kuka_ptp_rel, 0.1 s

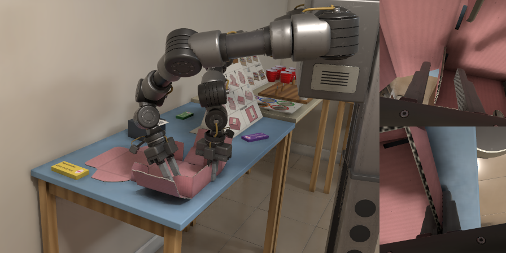R joints 72 -15 -118 81 -65 -14 113, 370 71 18, 0 0 -100, -97 26 0, 3. L joints 82 4 -134 62 -69 34 -48, 470 198 52, -49 13 -86, -26 -97 0, 36. Torso joints 841. Base. Camera 203 1336 629, 18 -93 -33, -98 -21 5

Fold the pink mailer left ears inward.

R: GRIP(3.8)
L: PTP_REL {A1 1.31, A2 1.20, A3 1.84, A4 1.63, A5 -1.06, A6 -0.56, A7 3.31}
L: GRIP(51.6)
